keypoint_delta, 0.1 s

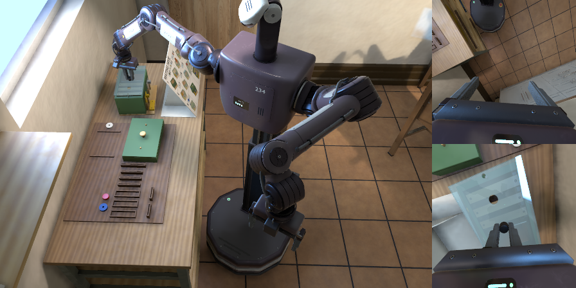R -456 1238 1464, 0 100 1, -98 0 22, 19. L 142 863 408, 0 100 0, 85 0 -53, 110. Base. Camera 2266, 0 77 63, 100 1 0

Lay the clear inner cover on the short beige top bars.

R499511500495501503506500500 L500500500499500500499500500
